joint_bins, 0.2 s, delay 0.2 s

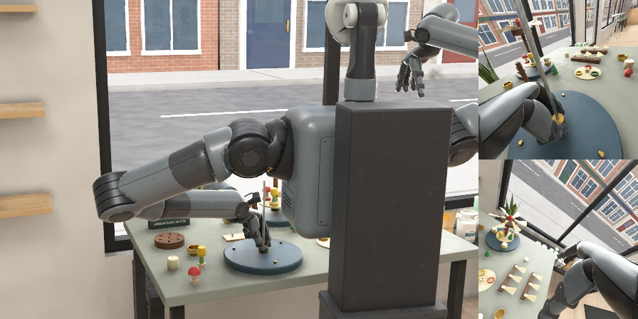R joints 36 113 -4 122 103 -75 41, 493 -323 454, 0 0 -100, 100 0 0, 96, tips 17 -13 122, 29 106 123, 6 107 125, -18 107 121. L joints 13 71 -50 132 41 -35 51, 430 107 44, -16 -39 -91, -92 40 -1, 17, tips 17 -27 123, 25 -59 124, 6 -62 125, -13 -40 60. Torso joints 676. Base. Camera -1097 447 670, 96 -17 -24, -17 -98 1

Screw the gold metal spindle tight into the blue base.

129 116 131 127 120 118 130 255 128 128 128 128 128 128 128 128 128 128 128 128 150 117 130 105 208 98 35 5 128 128 128 128 128 128 128 128 128 128 127 127 127 128 128 128
